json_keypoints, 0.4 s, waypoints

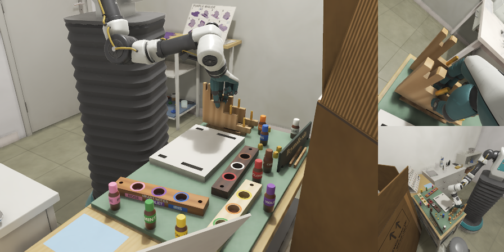R 458 -231 110, 0 0 -100, 26 97 0, 8, tips 15 35 124, 24 57 125, 6 58 125, -10 40 64, -21 39 58. Base. Camera 659 -1231 513, -27 86 -43, 96 29 0
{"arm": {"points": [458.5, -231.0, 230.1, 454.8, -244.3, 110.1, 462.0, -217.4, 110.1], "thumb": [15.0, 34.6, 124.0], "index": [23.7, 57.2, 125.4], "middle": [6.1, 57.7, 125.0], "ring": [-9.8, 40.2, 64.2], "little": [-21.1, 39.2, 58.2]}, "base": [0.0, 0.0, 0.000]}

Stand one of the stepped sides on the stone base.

{"arm": {"points": [457.9, -231.2, 255.2, 454.3, -240.9, 135.2, 461.2, -222.1, 135.1], "thumb": [17.1, 50.8, 118.8], "index": [22.2, 50.3, 122.9], "middle": [6.0, 50.8, 122.3], "ring": [-9.8, 40.0, 60.4], "little": [-20.8, 39.7, 54.6]}, "base": [0.0, -0.3, 0.000]}
